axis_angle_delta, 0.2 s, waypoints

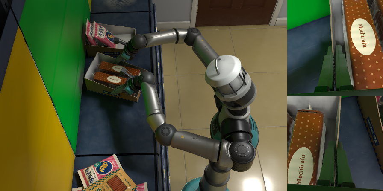R 523 -418 1302, 56 -19 -81, -32 -95 0, 2. L 524 -239 1294, 70 -24 -67, -32 -95 0, 2. Camera 358 757 2643, 2 -58 -81, -100 2 -3

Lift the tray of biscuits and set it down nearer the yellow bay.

right position: 0.1 5.7 1.5; rotation: 0.02 0.01 1.00 9.3; gripper: 0.0
left position: -2.7 5.4 1.5; rotation: -0.02 0.01 1.00 9.0; gripper: 0.0
